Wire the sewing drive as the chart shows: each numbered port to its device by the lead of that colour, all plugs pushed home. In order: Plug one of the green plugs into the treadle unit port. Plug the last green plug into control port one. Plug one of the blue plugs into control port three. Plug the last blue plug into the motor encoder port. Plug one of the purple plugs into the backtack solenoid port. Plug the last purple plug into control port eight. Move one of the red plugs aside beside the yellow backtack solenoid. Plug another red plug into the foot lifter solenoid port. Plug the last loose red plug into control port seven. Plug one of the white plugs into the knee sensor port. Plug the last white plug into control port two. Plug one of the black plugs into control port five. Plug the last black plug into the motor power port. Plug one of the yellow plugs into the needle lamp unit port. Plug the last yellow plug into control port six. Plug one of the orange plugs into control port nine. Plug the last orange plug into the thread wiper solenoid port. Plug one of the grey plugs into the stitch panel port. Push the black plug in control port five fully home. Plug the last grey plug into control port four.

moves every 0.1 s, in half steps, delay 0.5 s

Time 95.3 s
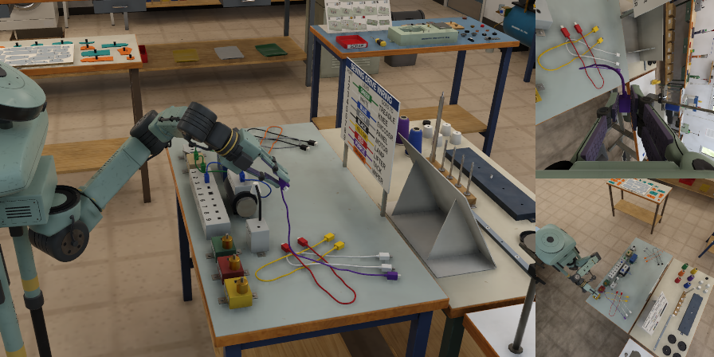C529 R503674570574565518566425501018e420674631

B474502499
B486501500
hold
hold
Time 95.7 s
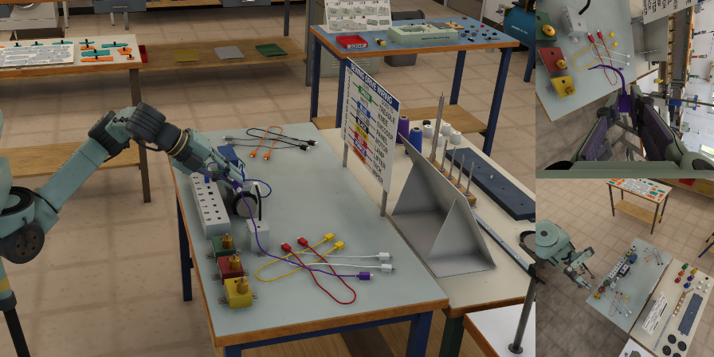C529 R477674568574565518566425501018e394674628

hold
hold
hold
hold
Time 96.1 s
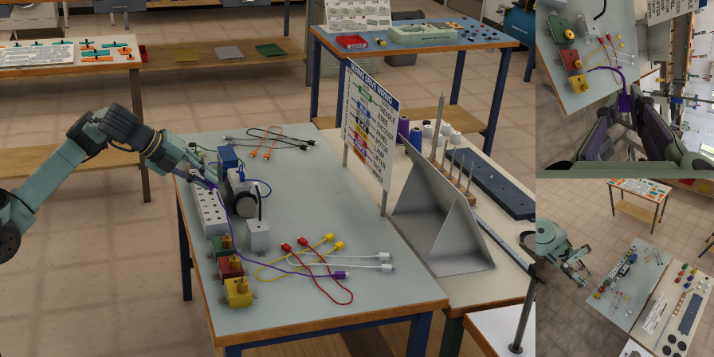C529 R465674566574565518566425501018e382674627

hold
R504520500513510498500
R508540503525518494500
R511552505530522493500
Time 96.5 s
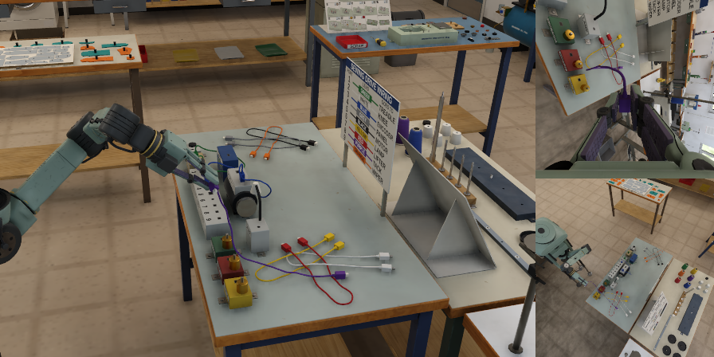C529 R465674567573565518566425501018e382674627

R511550505530522493500e508546521
R511548502529520495500e510544518
R511550502532520494500
R511546502532518494500
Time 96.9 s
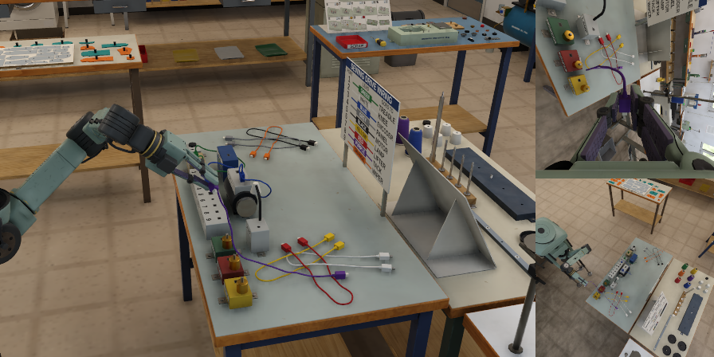C529 R465676567574564518566425497018e382674628

R508548503532518494500
R510548504532516494500
R511548502532516494500
R511548502534516495500
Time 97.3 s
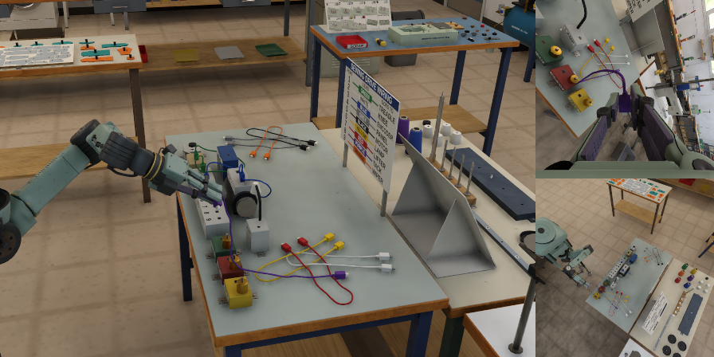C529 R468687567581556520559425469018e382682633

R510548504534514495500
R510548504534514495500e505526508
R509548501534514495500e509534508
R511550502534512495500
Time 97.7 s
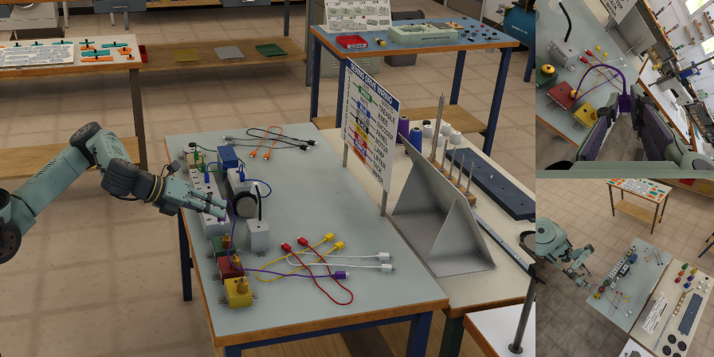C529 R470697568586547521550433445018e380685636

R511548502535512493500
R508546503535510493500
R510548504536510494500
R511548502535508496500
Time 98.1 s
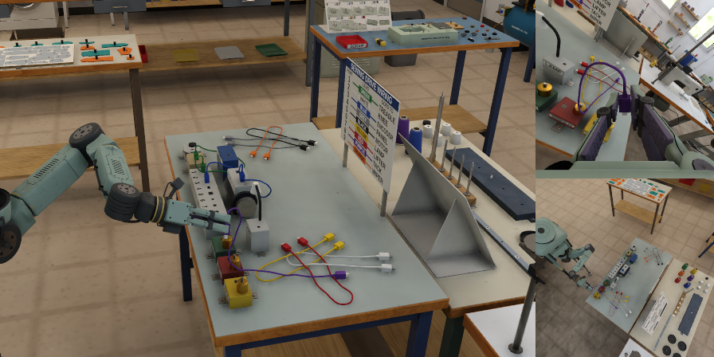C529 R472707568590537522540448424018e380688637

R509552501535508496500e519516493
R508562503533506497500e523544498
R508572503528504496500
R504560500518502497500
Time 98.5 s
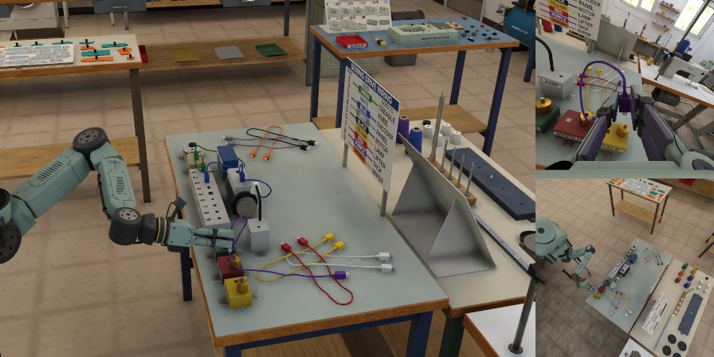C529 R474718569594527523531468410018e381690637

R500536500
R500516500
hold
hold
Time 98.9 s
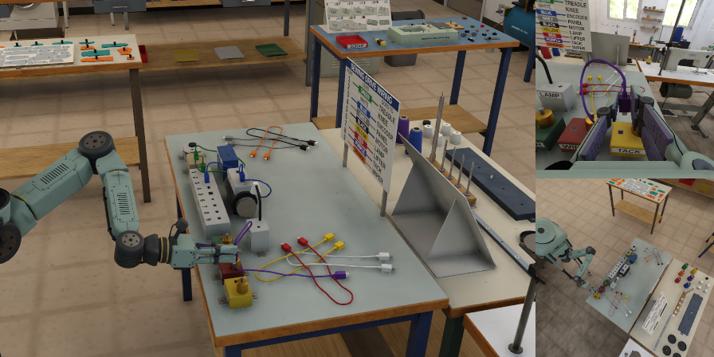C529 R477730569596517523525492403018e385694636

hold
hold
hold
hold
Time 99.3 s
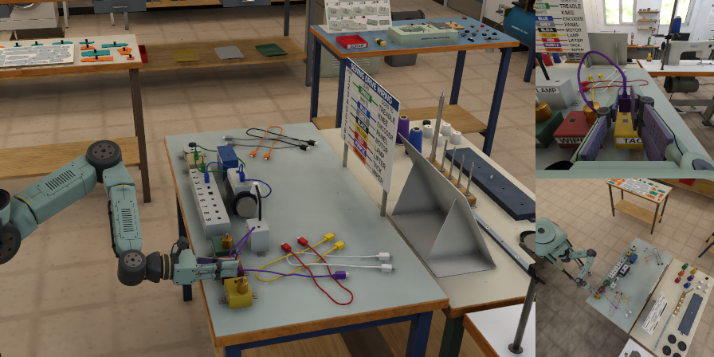C529 R477739569596514523524500403018e388698634

hold
R502500501
hold
hold
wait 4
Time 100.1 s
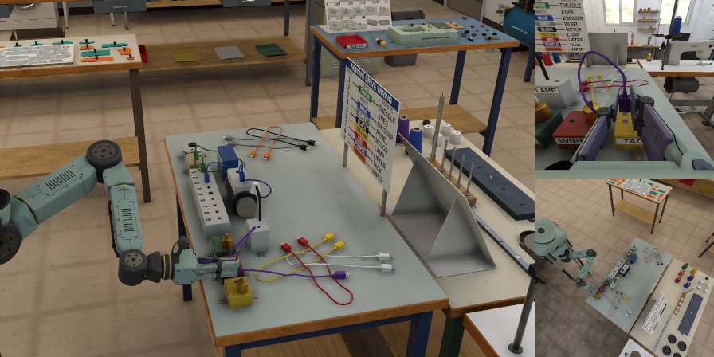C529 R477739569596514523524500403018e388698634

R500510500
R499518497
R499518497
R500514500
R500512500
R501510498500502500500
R499510497
R499514502
